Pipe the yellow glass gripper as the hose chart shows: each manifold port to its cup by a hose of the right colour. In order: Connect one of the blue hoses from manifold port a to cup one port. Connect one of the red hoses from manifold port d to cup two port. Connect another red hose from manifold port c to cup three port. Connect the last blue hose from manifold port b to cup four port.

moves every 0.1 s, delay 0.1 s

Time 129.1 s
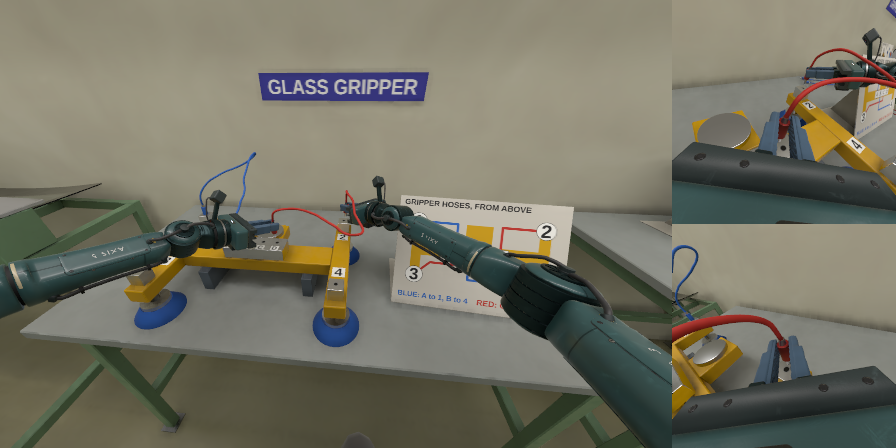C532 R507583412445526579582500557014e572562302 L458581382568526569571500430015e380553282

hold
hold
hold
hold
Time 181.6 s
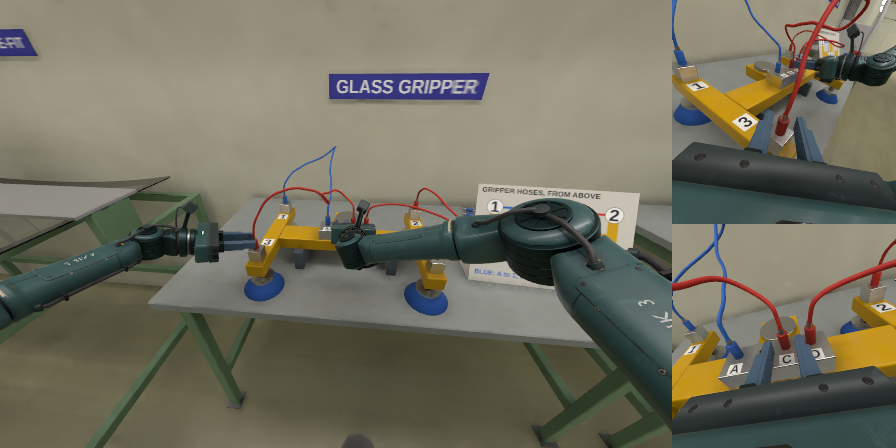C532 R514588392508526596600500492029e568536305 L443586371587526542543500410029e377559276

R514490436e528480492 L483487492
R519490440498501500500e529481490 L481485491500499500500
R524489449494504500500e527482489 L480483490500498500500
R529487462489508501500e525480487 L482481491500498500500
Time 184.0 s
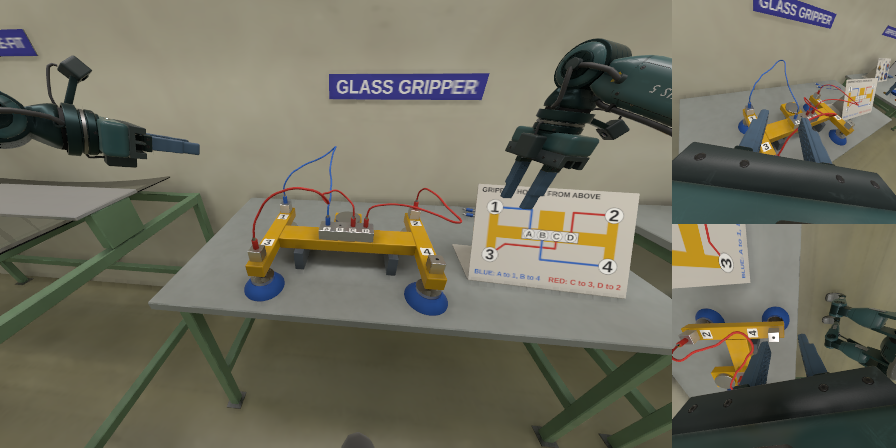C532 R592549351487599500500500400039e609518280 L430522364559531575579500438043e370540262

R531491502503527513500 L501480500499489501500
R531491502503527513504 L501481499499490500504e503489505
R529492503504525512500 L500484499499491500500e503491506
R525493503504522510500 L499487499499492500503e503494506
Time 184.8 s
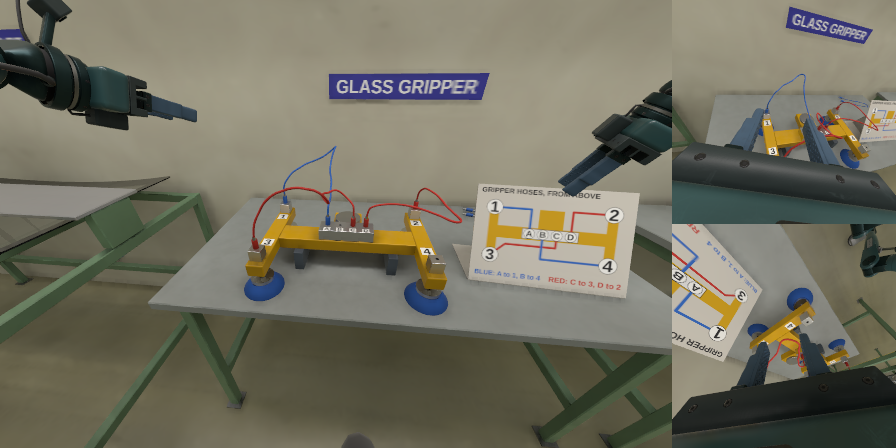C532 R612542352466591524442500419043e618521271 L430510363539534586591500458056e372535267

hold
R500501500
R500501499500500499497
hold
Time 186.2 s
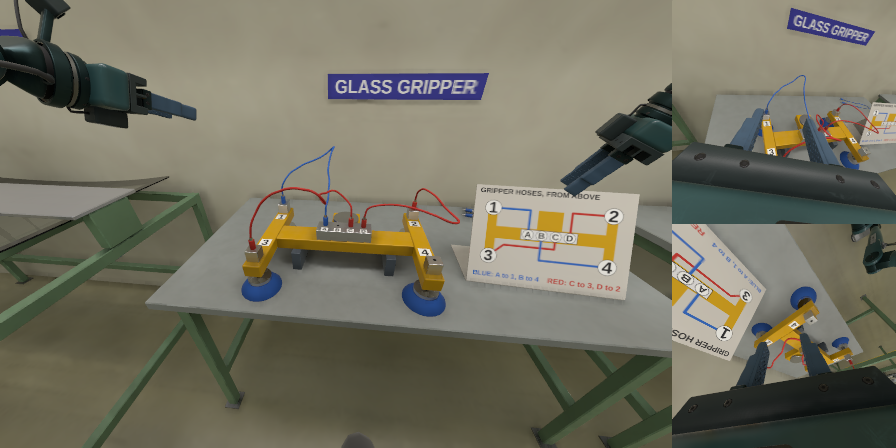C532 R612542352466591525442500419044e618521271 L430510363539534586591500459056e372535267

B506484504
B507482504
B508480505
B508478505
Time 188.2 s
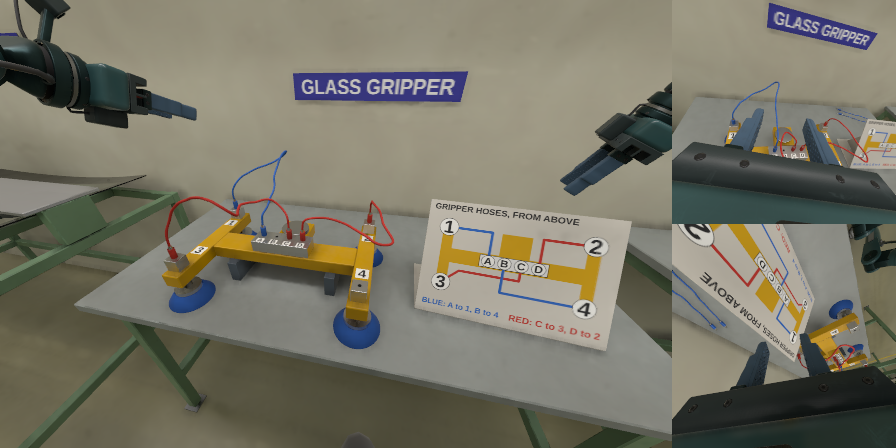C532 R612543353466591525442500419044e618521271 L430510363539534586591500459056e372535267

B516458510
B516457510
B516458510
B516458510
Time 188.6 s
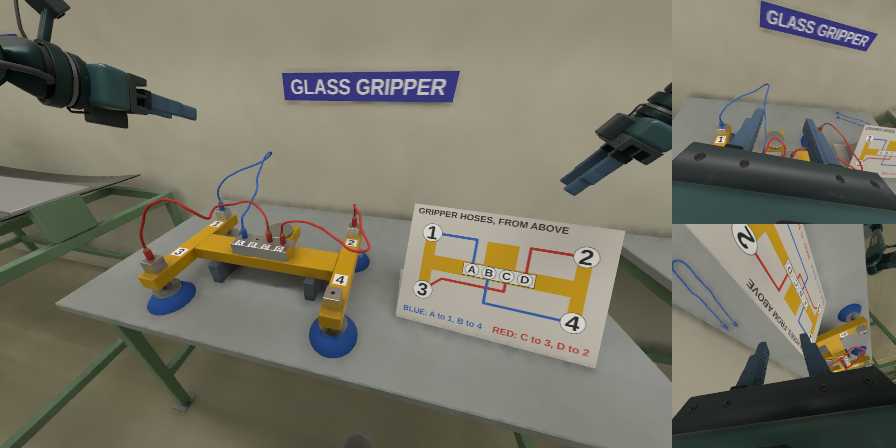C532 R612543353466591525442500419044e618521271 L430510363539534586591500459056e372535267

B516458510
B515459510
B515460510
B515460510
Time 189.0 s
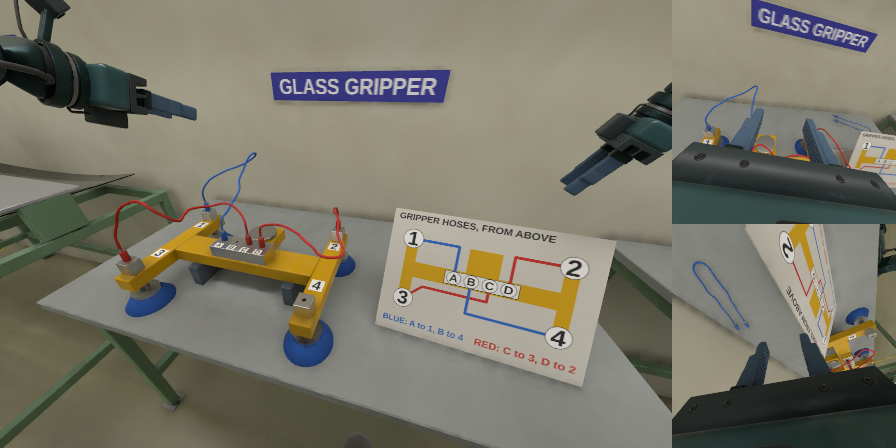C532 R612543353466591525442500419044e618521271 L430510363539534586591500459056e372535267

B515460510
B514461509
B514463509
B514464508
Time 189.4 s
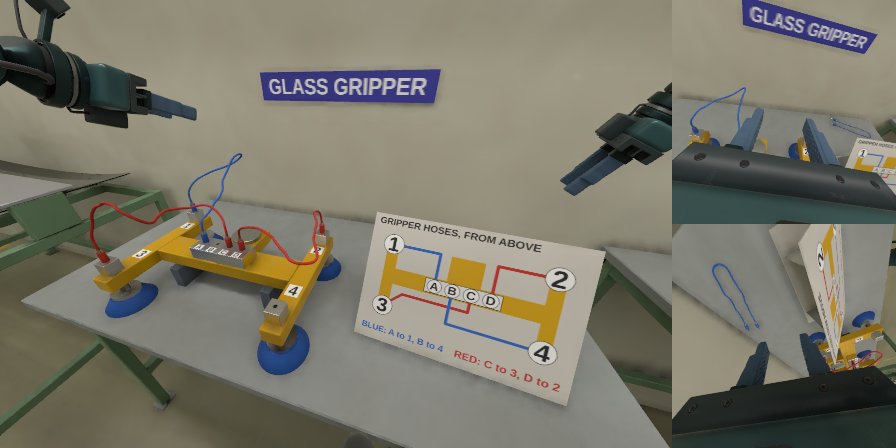C532 R612543353466591525442500419044e618521271 L430510363539534586591500459056e372535267

B513466508
B512467508
B512468508
B512470507
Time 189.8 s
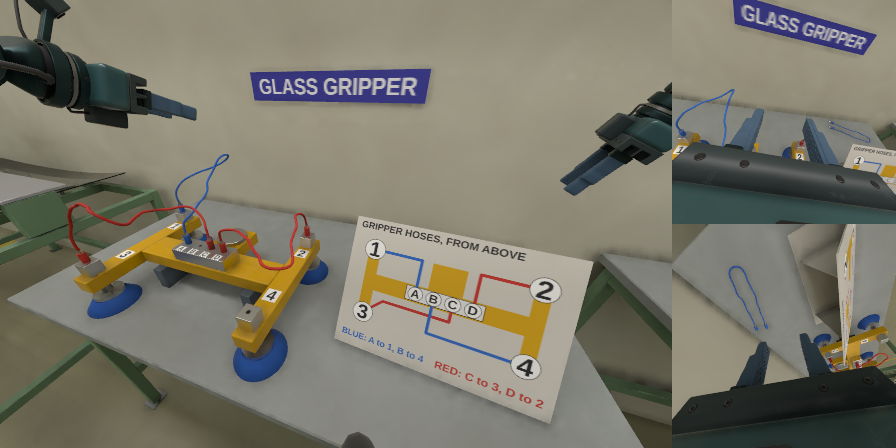C532 R612542353466591525442500419044e618521271 L430510363539534586591500459056e372535267

B511472507
B510474507
B509475506
B508477505
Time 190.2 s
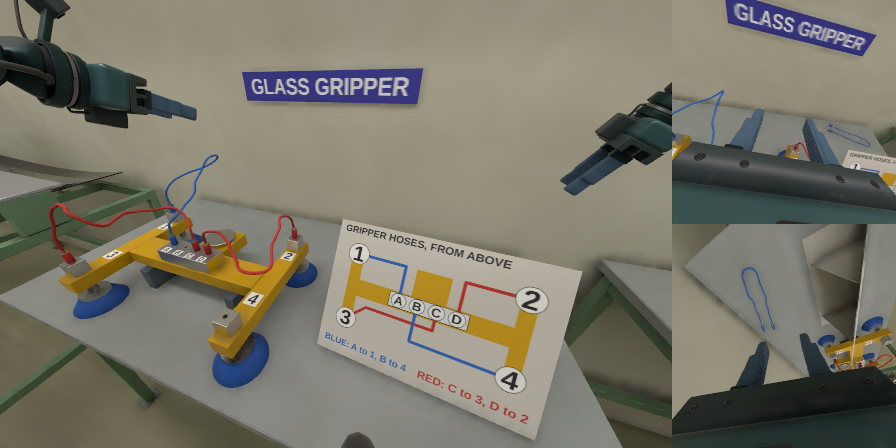C532 R612542353466591525442500419044e618521271 L430510363539534586591500459056e372535267

B507479505
B507481505
B506484504
B505486503
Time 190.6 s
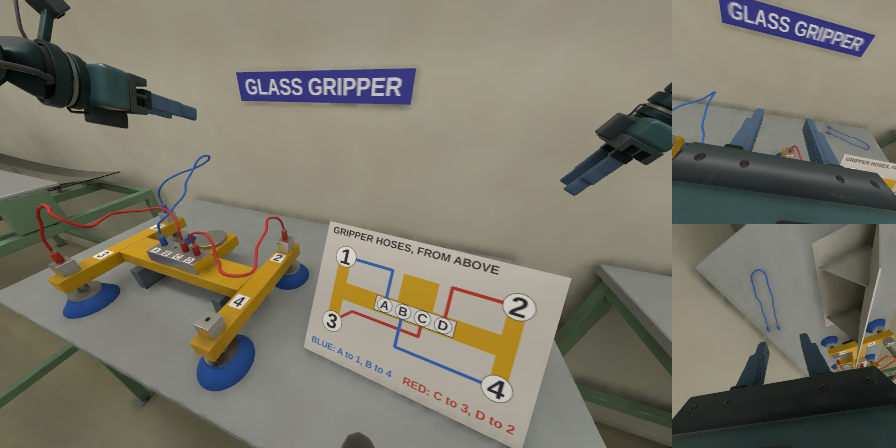C532 R612543353466591525442500419044e618521271 L430510363539534586591500459056e372535267

B504488503
B504490502
B503493502
B502495501
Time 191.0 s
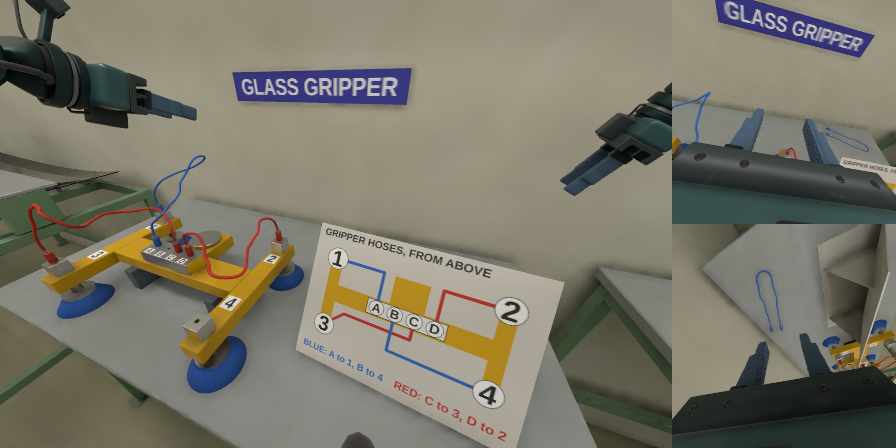C532 R612543353466591525442500419044e618521271 L430510363539534586591500459056e372535267

hold
hold
hold
R499502501
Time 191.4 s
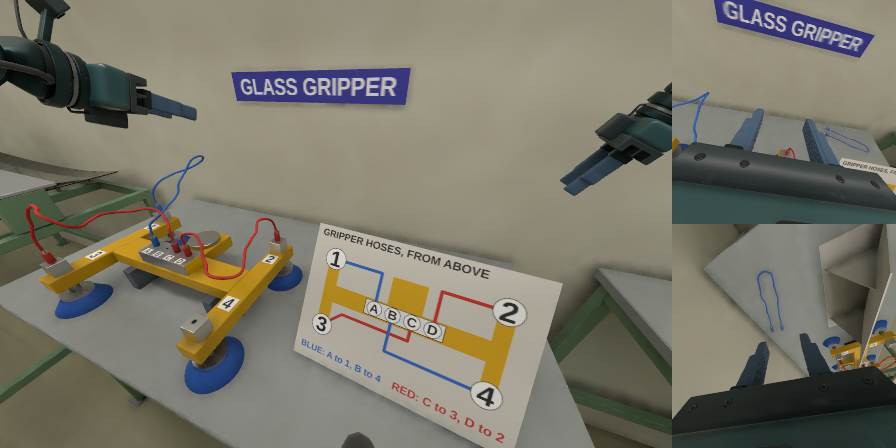C532 R612543353466591525442500419044e618521271 L430510363539534586591500459056e372535267

R499515503
R497531506500500500503
R496547509
R494556512500501500494
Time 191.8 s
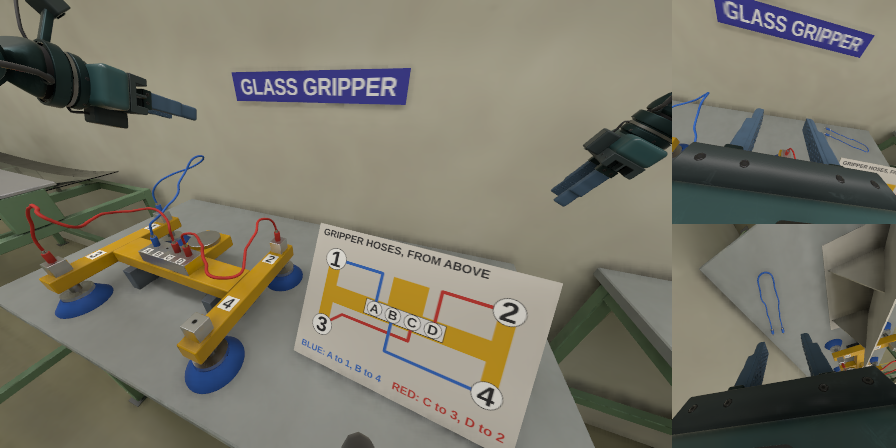C532 R611554355466591525442500418047e620526270 L430510363539534586591500459056e372535267

R492560513
R490560513
R489559513
R486559514
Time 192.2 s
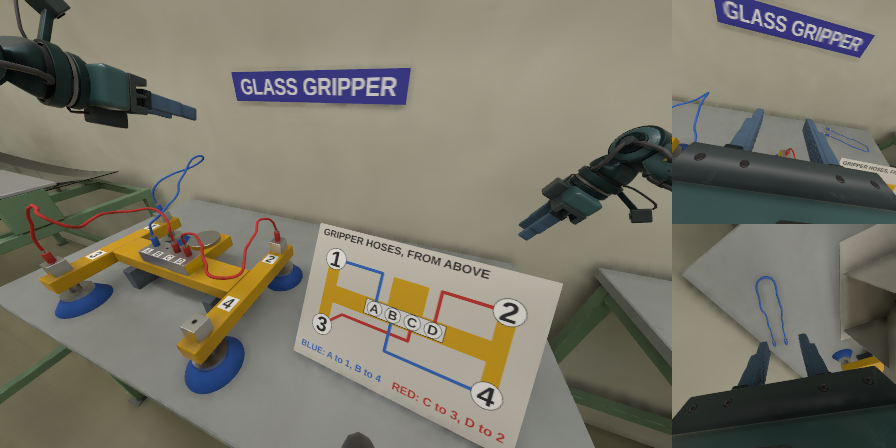C532 R607579360466591525441500419041e621536272 L430510363539534586591500459056e372535267

R483558515500500501500
R481557516
R481554515500501500505
R482549513500501500503
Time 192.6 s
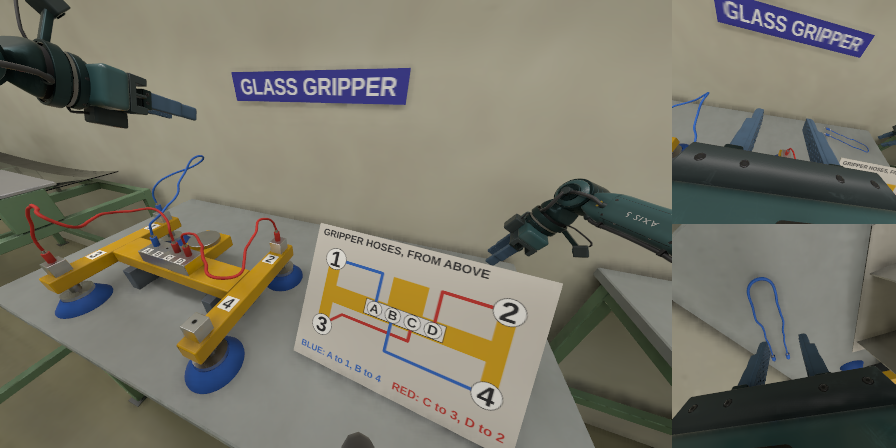C532 R600603366466591524441500419043e617545278 L430510363539534586591500459056e372535267

R486539511
R489529508
R494515504
R498505501
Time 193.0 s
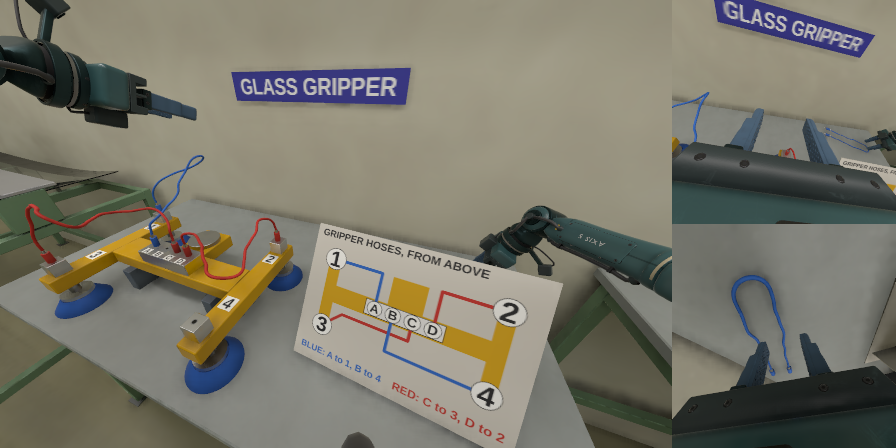C532 R595616370466591524441500419044e612551282 L430510363539534586591500459056e372535267

hold
R500500500
R500500500500500500495
R500502501
R501505501
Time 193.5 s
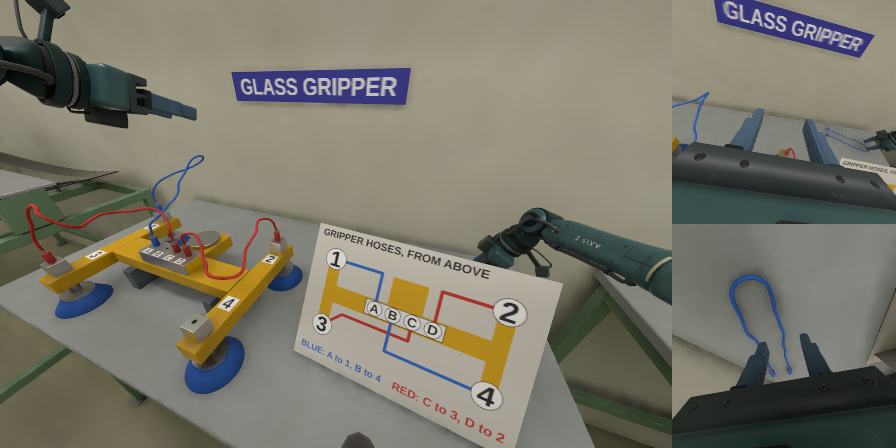C532 R595616370466591525441500419039e612551282 L430510363539534586591500459056e372535267

R501506501
R500506500
R500505501
R500506501
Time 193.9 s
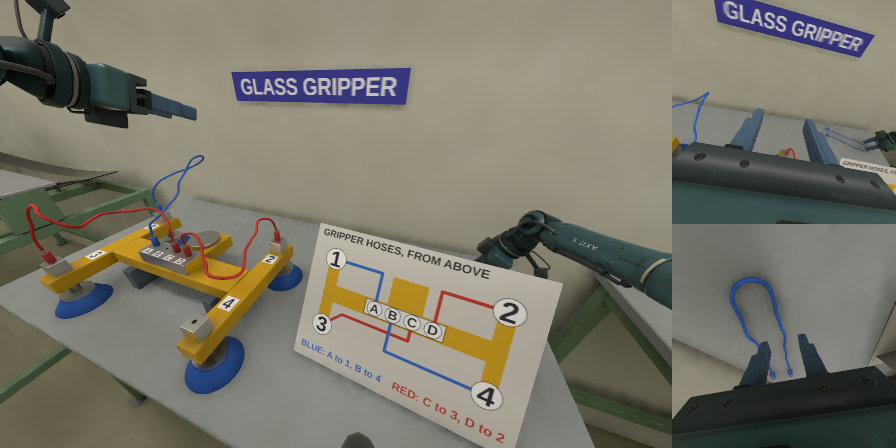C532 R595618370466591524441500419039e611552283 L430510363539534586591500459056e372535267

R501506501500500500497
R500506501
R500506501
R500506501
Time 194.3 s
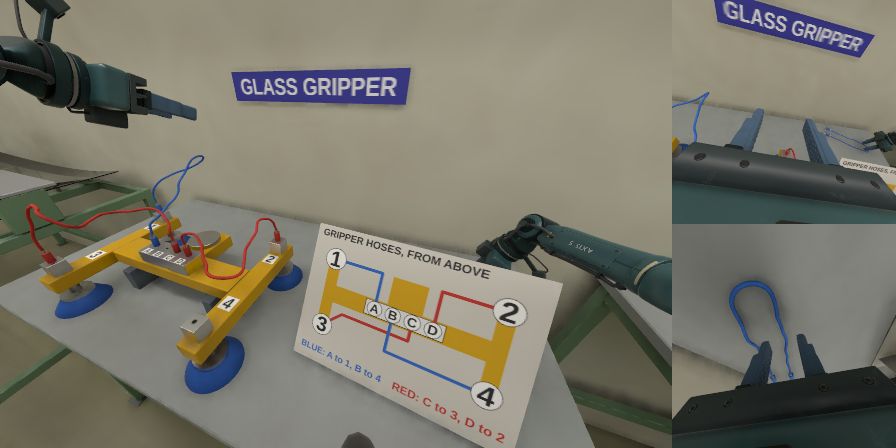C532 R595621370466591524441500419036e610554284 L430510363539534586591500459056e372535267

R501506501
R501506500
R500506500
R500506500
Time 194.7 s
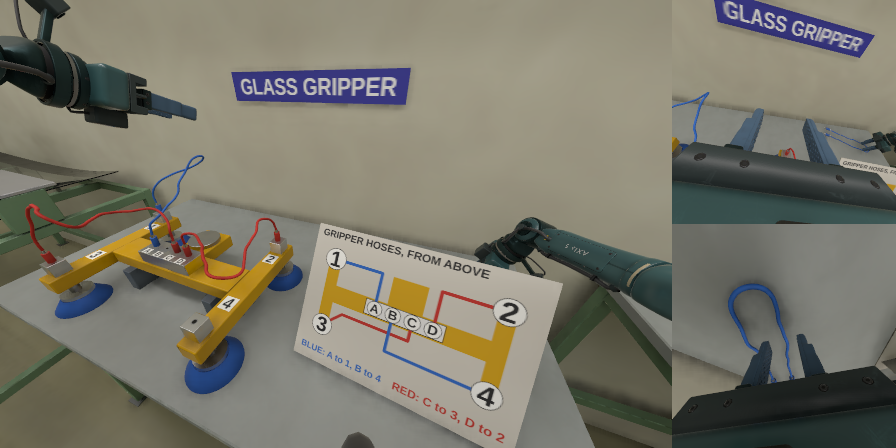C532 R596623370466591524441500419036e610555284 L430510363539534586591500459056e372535267

R500506500
R500506500
R500506500
R500506500
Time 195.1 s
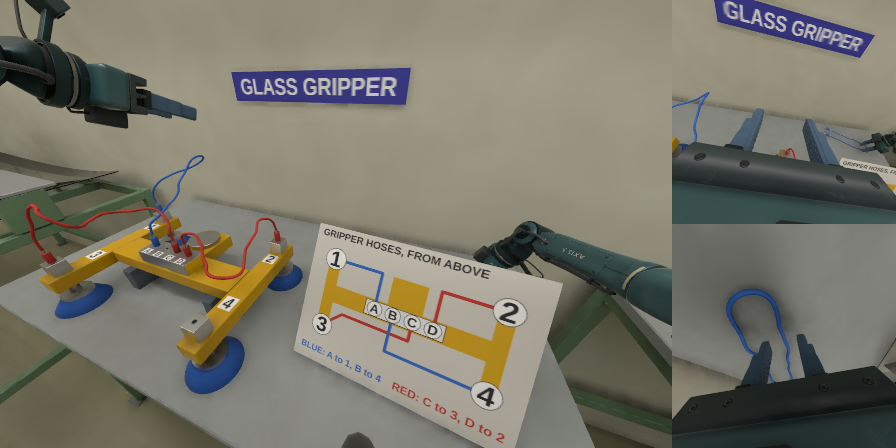C532 R596626371466591524441500419036e609556285 L430510363539534586591500459056e372535267

R500506500
R500506500
R500506500
R500506500
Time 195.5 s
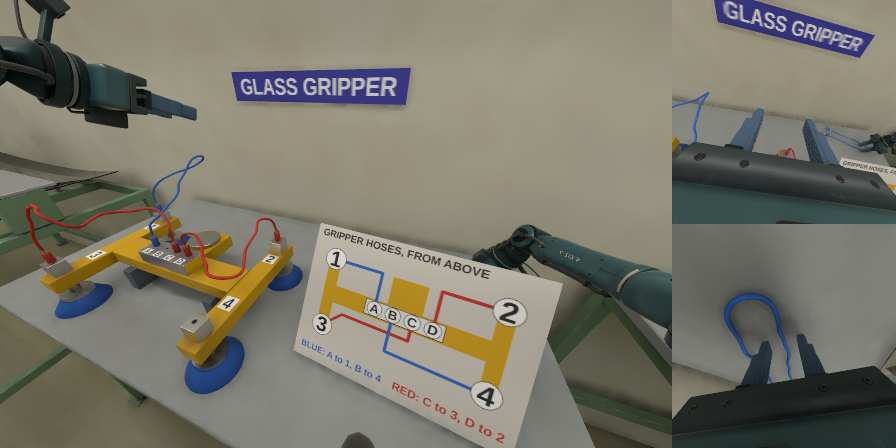C532 R596628370466591524441500419036e608558285 L430510363539534586591500459056e372535267

R500506500
R500506500
R500506500
R500500500
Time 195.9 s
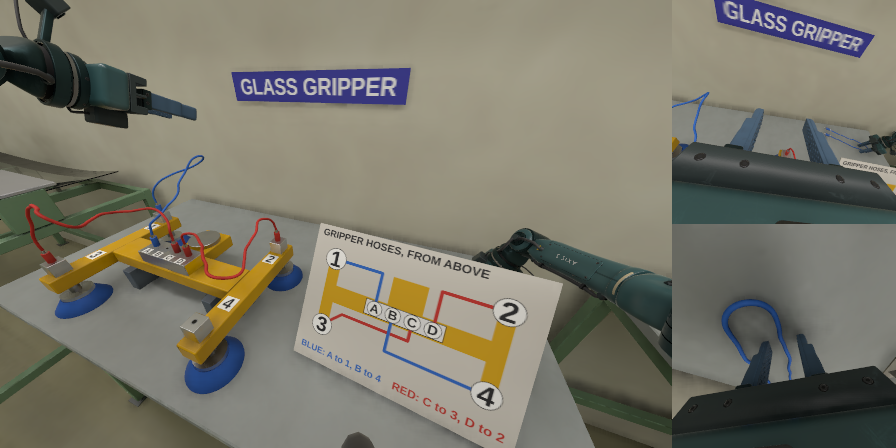C532 R596630371466591525441500419035e608559285 L430510363539534586591500459056e372535267

hold
hold
hold
hold
hold
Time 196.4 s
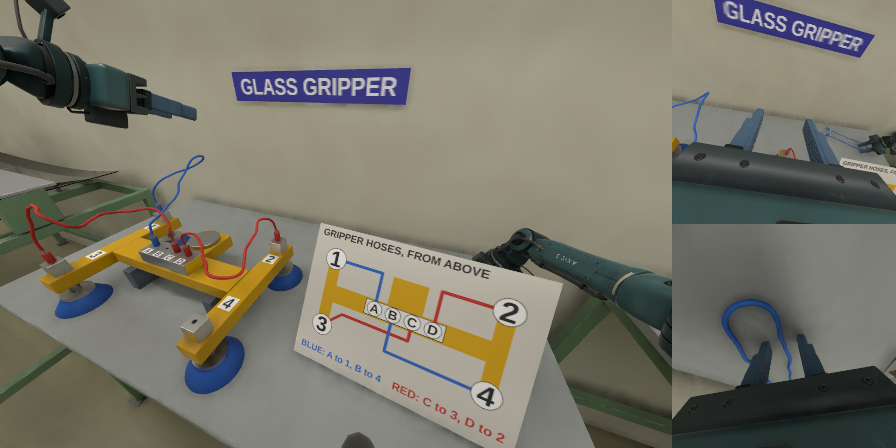C532 R596630371466591525441500419036e608559285 L430510363539534586591500459056e372535267

R500500500500500500464
hold
hold
hold
hold
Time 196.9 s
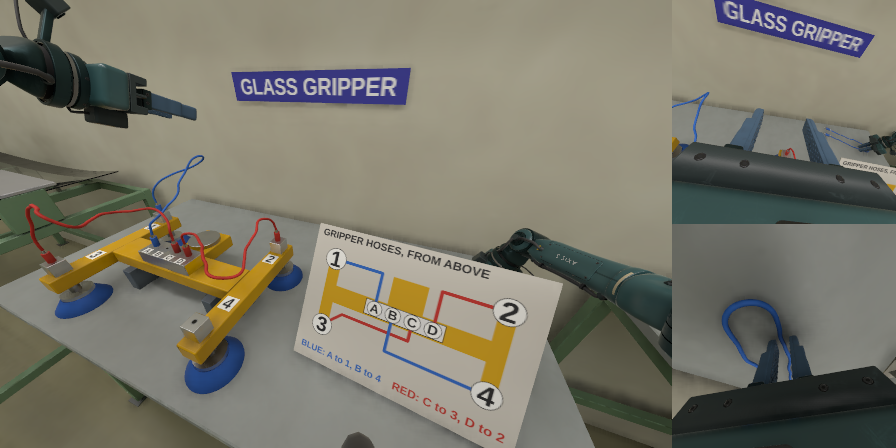C532 R596630371466591525441500419007e608559285 L430510363539534586591500459056e372535267

hold
hold
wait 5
R506493494500501500500
R513486487500502500500
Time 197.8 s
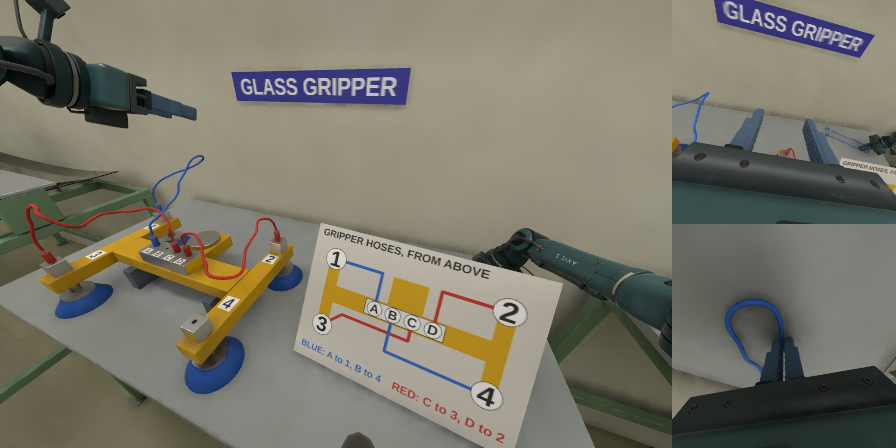C532 R596630370466591524441500419005e609558284 L430510363539534586591500459056e372535267

R523485479501503500500
R528491474500504500500
R530495470500506500500
R527497468500507500500
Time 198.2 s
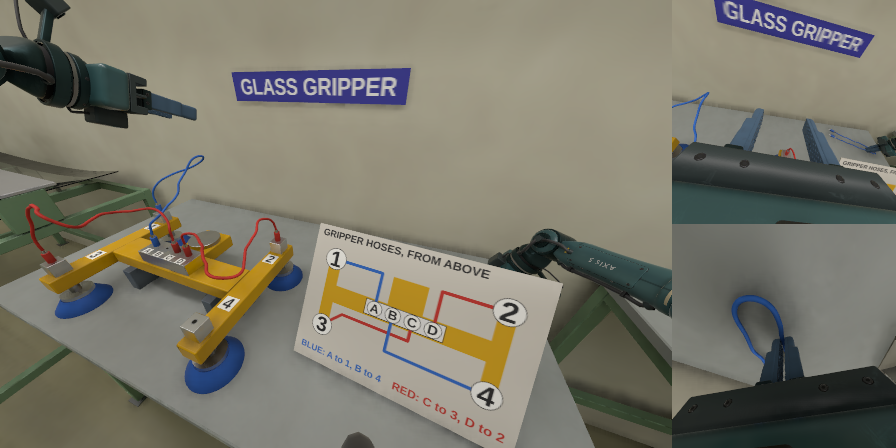C532 R605625361468591527437500422005e620554273 L430510363539534586591500459056e372535267

R522498464500508500500
R517499462500509500500
R510500460499511500500
R505500458499513500500
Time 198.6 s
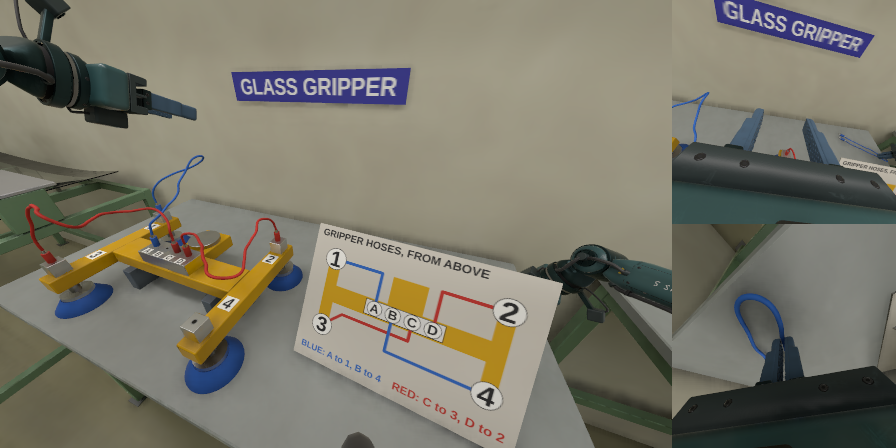C532 R614624346471591531428501431005e630551255 L430510363539534586591500459056e372535267

R501501457500514500500
R499502456500514500500
R497502459499513501500
R498502464499512501500
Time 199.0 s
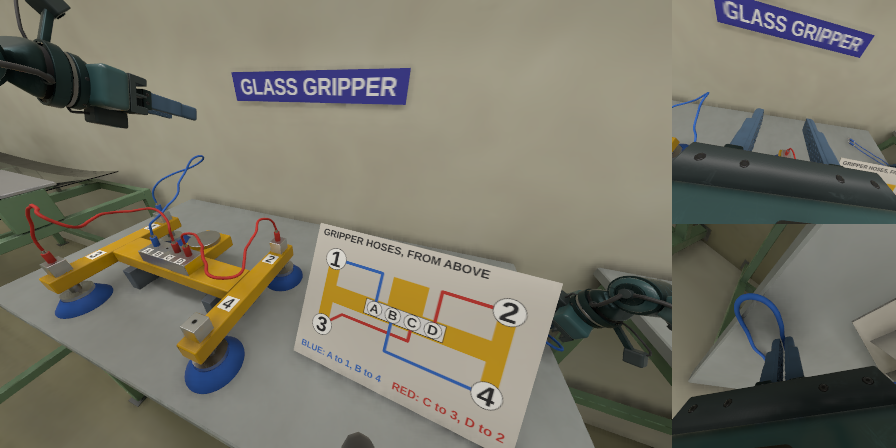C532 R614625328478591536415501447005e634547237 L430510363539534586591500459056e372535267

R499506475500508500500
R499510485500505500525
R499508494
hold
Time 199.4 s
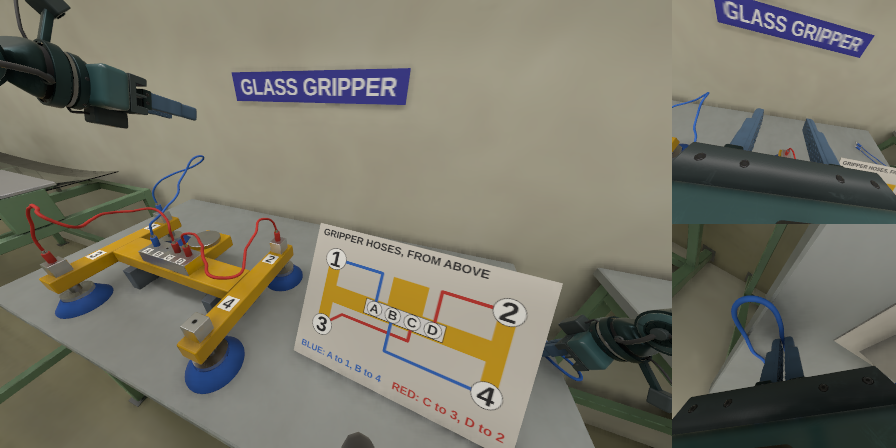C532 R613627319482591538410500456012e635547230 L430510363539534586591500459056e372535267

hold
hold
hold
R500499500500499500500
R500496499498493499500
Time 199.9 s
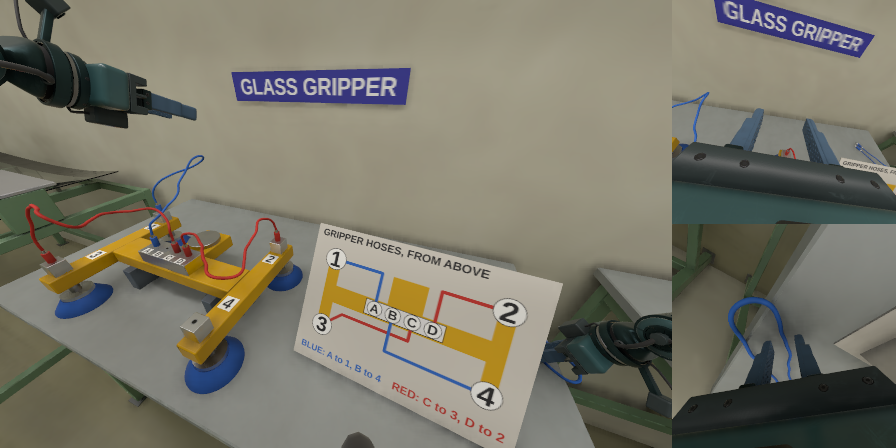C532 R613628319482591538410500456030e635547230 L430510363539534586591500459056e372535267

R500491497495486497500
R500486496493478495500
R500482495492473493504
R502477494492472492500
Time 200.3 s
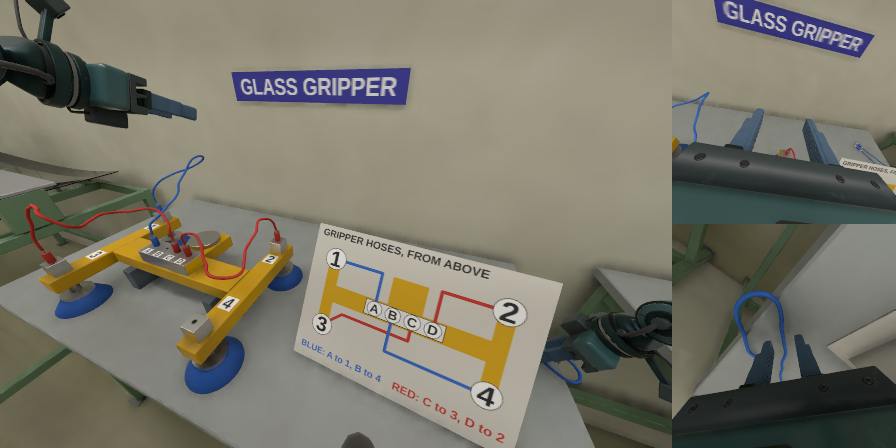C532 R614623318479594527423500437030e635546233 L430510363539534586591500459056e372535267

R503473492493475492500
R504469490495482494500
R505465489497490496504
R506464488500500500500
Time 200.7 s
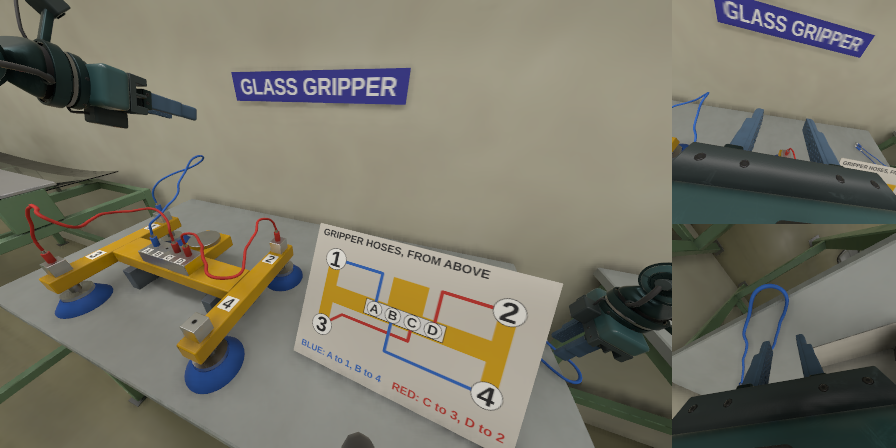C532 R615611314482598512446500416037e635545233 L430510363539534586591500459056e372535267

R506466488502510503503
R506470490504519506500
R504474492506525508500
R504479494508526508500
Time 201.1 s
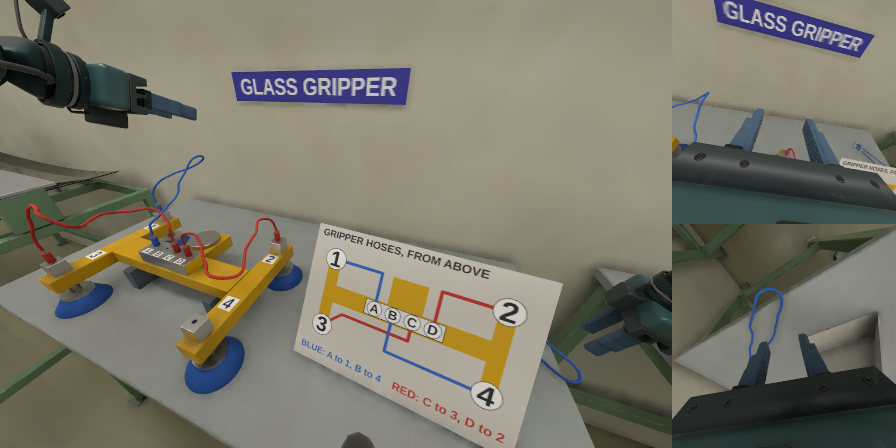C532 R617598310480596519432501426041e635543223 L430510363539534586591500459056e372535267

R504483496508525507503e497503472 Le500500501
R503486498506520505500
R502490499505515503500
R501496499503508501500
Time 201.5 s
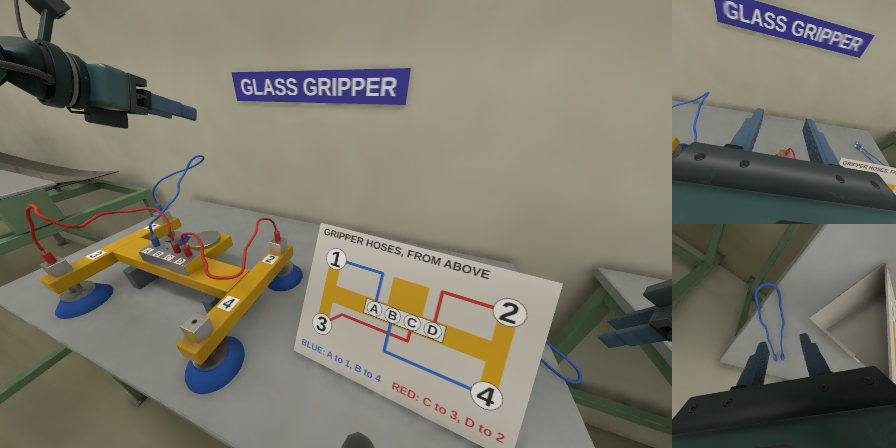C532 R619591308481591535412500452044e633544213 L430510363539534586591500459056e372535267

hold
hold
hold
R497505510495495498500
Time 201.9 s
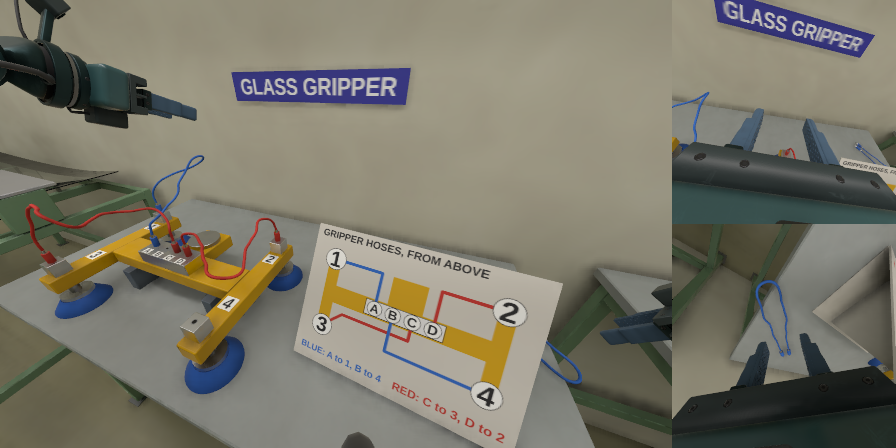C532 R619590308482591538410500456044e633544212 L430510363539534586591500459056e372535267

R494510522491491495500
R490516536488487493500
R489519544487486491500
R487521549487488491500
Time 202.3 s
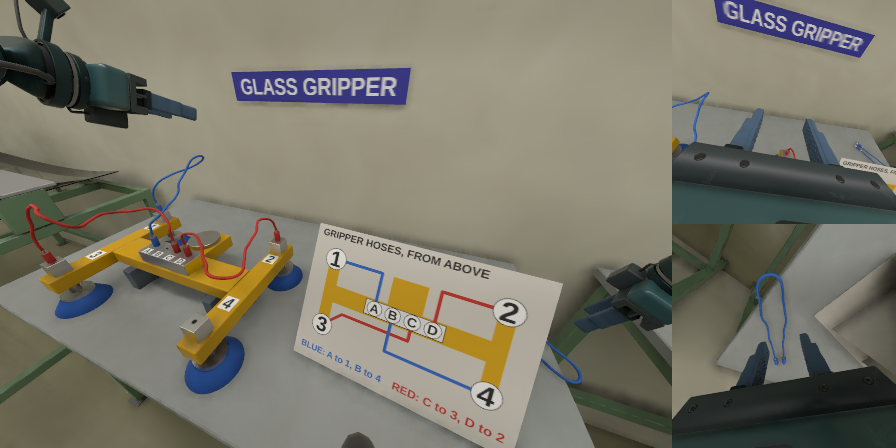C532 R615596321485597521419500442044e635543235 L430510363539534586591500459056e372535267

R487521551490491492500
R486522553493495495500e479501567
R486522554497500497500
R485520556501506500500
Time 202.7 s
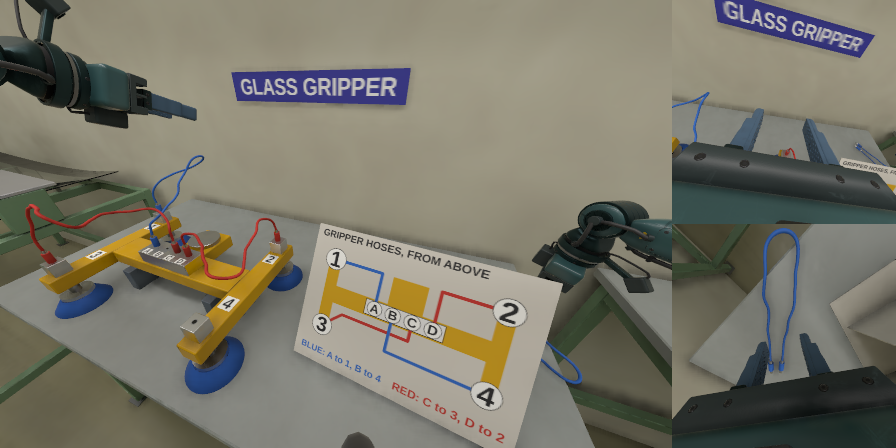C532 R610605343492599508424499435044e626544264 L430510363539534586591500459056e372535267

R485521556504510502500
R486520554507513504500
R488518550509515505500
R491513540509514505500
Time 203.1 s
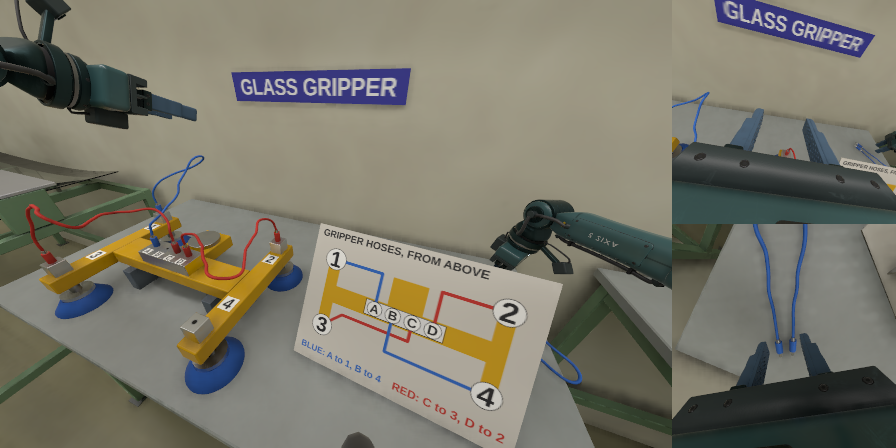C532 R604614365489598517414500449044e614550281 L430510363539534586591500459056e372535267

R493509530508512504500
R497505517
hold
hold
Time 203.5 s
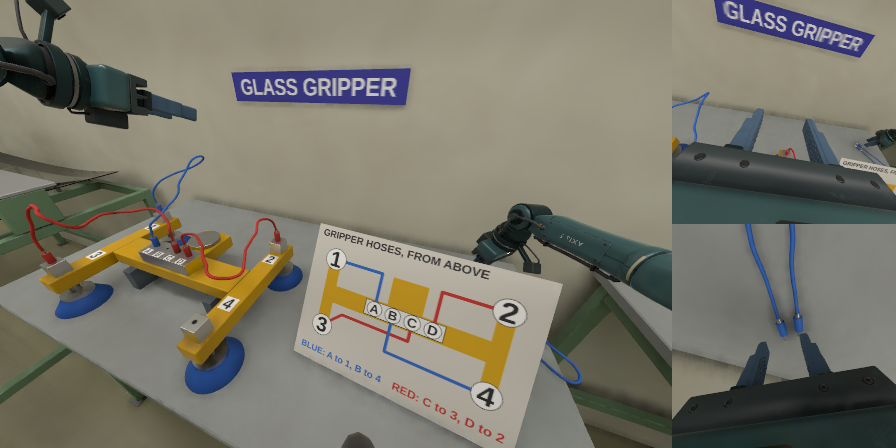C532 R602616373488596524409500458044e610552285 L430510363539534586591500459056e372535267

hold
hold
R505507495501499500486
R509515490501498500500
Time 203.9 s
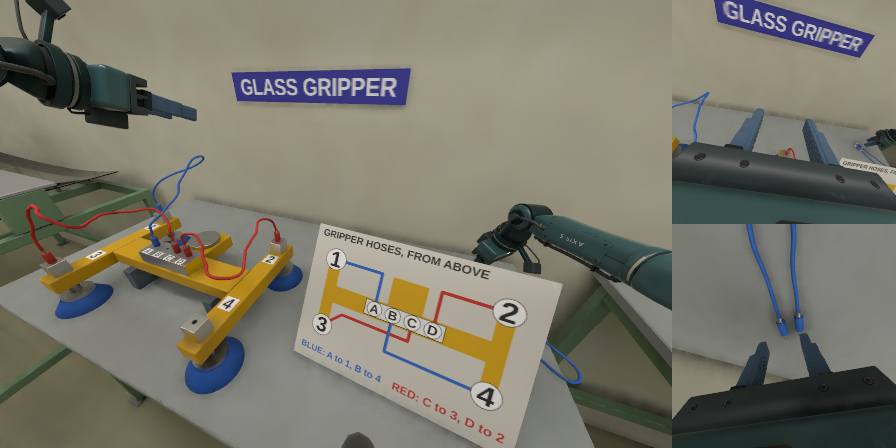C532 R602617372488596525410500457040e611552284 L430510363539534586591500459056e372535267

R512520486500497500500
R511519487500497500500
R507515491
R502511497
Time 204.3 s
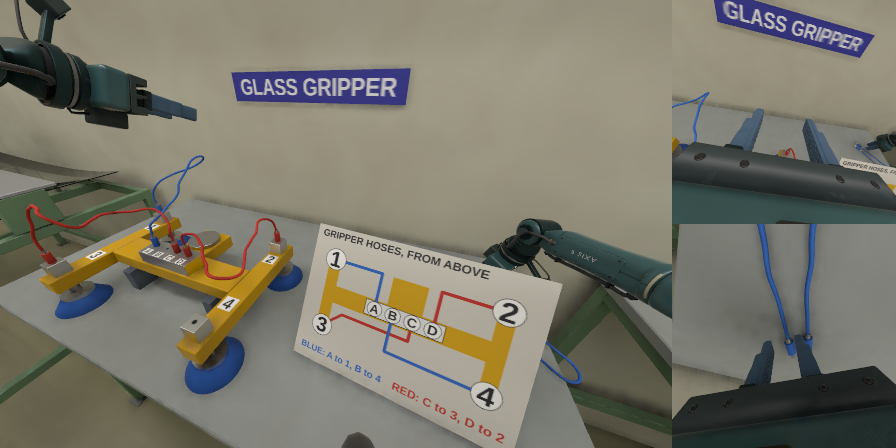C532 R606625367488596525411500454030e614556280 L430510363539534586591500459056e372535267

R500508500
R500508500
R500508500
R500507500500500500505
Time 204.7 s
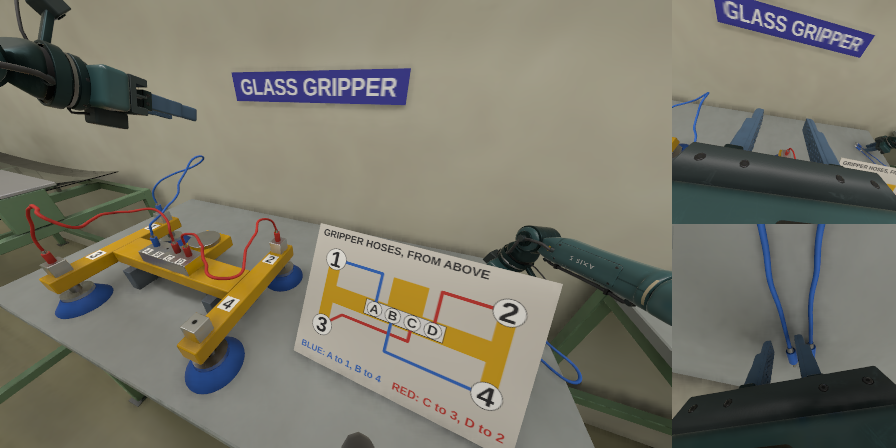C532 R607628367487596525411500454030e613557280 L430510363539534586591500459056e372535267

R499504500
R498502501500500500497
R495501507
R492500514
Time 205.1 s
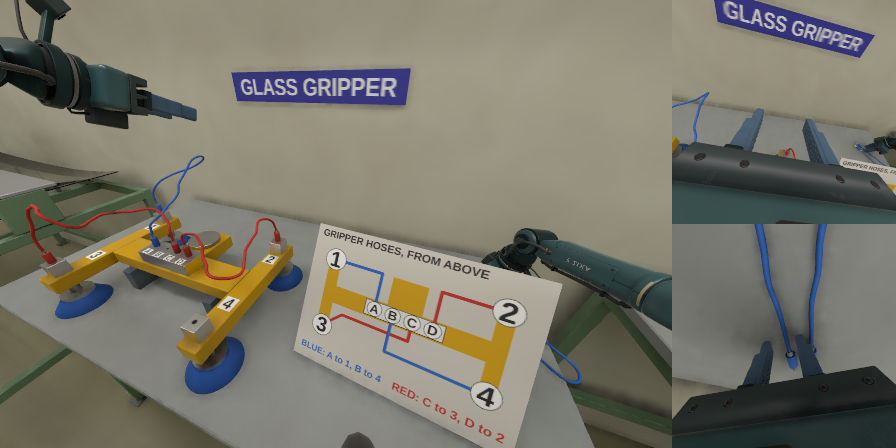C532 R606629368488596525411500454031e612558282 L430510363539534586591500459056e372535267

R490500518
R491500517500500500492
R493503510
R496505503
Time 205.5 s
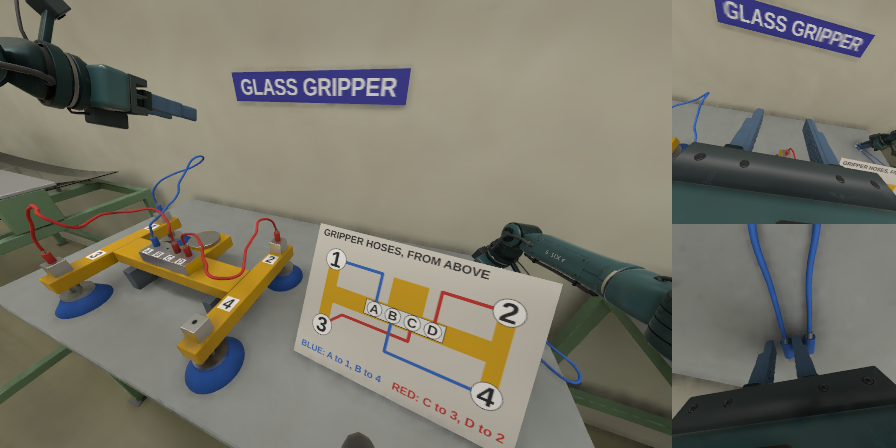C532 R602629374487596525411500454023e605559288 L430510363539534586591500459056e372535267

hold
hold
hold
R500501500500500500476
hold
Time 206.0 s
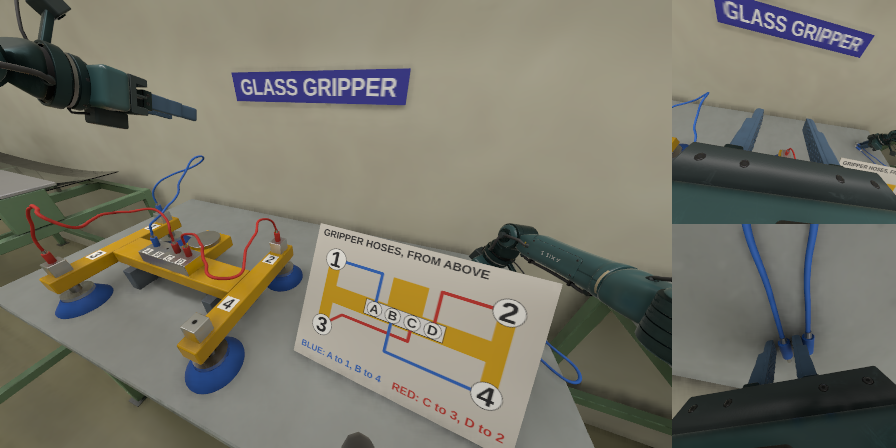C532 R602630374488596525411500454023e605559288 L430510363539534586591500459056e372535267

hold
hold
hold
hold
R499486499499499500500
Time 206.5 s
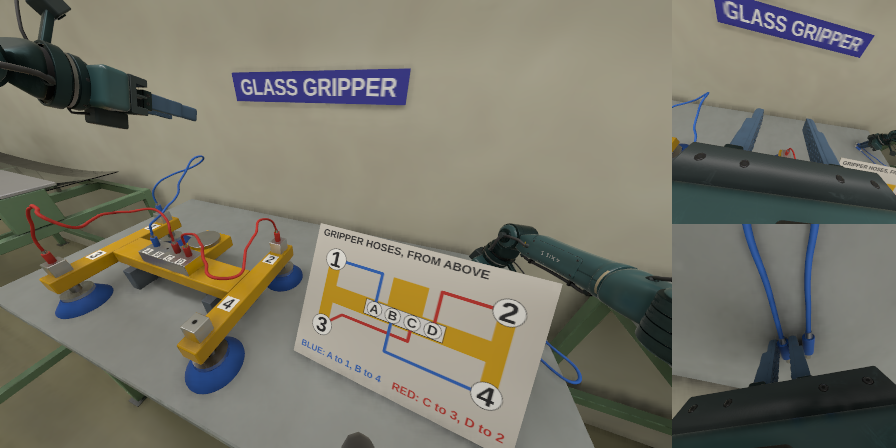C532 R602630374488596525411501454014e605559288 L430510363539534586591500459056e372535267

R498470497498498499500
R495457492495492497500
R490455485490485494500
R488455482487481491500
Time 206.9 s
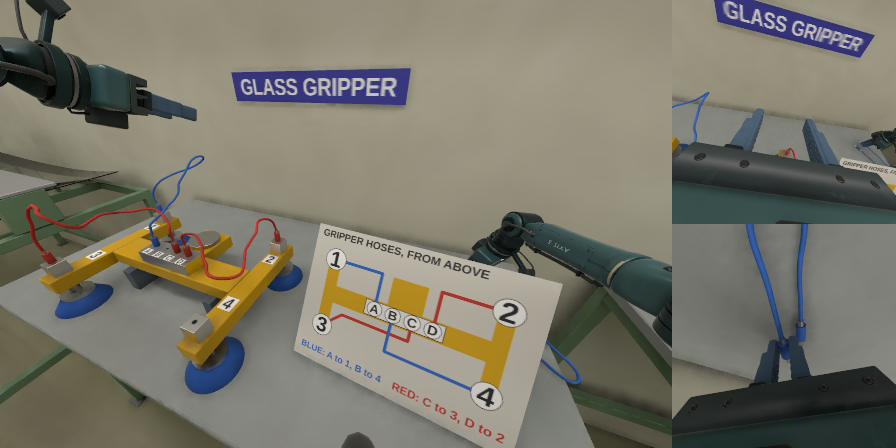C532 R600618372489597519415501447014e607551287 L430510363539534586591500459056e372535267

R486457480486479489500
R486458479487477487500
R486458479487476486500
R488458479488476485500
